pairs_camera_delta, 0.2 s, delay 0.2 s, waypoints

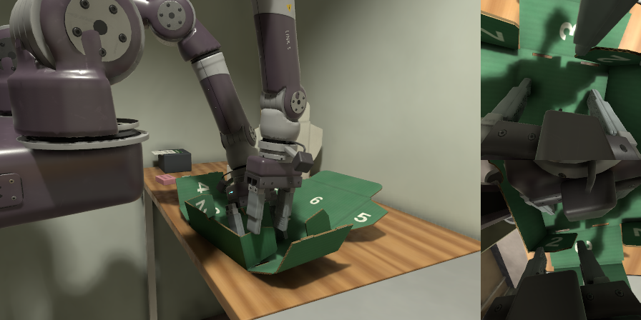R 50 117 619, -11 98 14, 84 2 55, 52. L 45 166 706, 22 96 -16, -84 10 -53, 94. Base. Camera 323, 1 -98 -20

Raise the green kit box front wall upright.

R: position x=+16 y=+9 z=+14 rotation rx=+1.5 ry=+0.4 rz=-2.4 grip=-4 | L: position x=-4 y=+14 z=+0 rotation rx=-0.1 ry=+0.4 rz=+0.9 grip=+1 | base forward=+0 left=+0 turn_left=+0.0
